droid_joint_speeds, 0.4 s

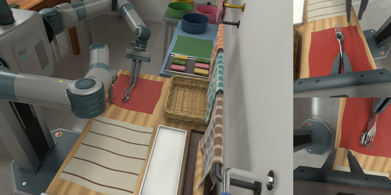R joints 94 6 -97 120 90 -83 24, 401 68 863, 0 0 -100, 100 0 0, 44. L joints 92 67 -103 118 112 -56 -53, 494 240 858, -4 -55 -83, -100 7 0, 9. Torso joints 624. Base. Camera 779 -694 1616, -16 73 -67, 97 24 3

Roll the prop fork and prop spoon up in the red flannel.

[0.00, 0.00, 0.00, 0.00, 0.00, 0.00, 0.00, 0.65, 0.06, -0.08, -0.03, 0.04, -0.15, -0.09, 0.15, 1.00, 0.000, 0.000, 0.000, 0.000]
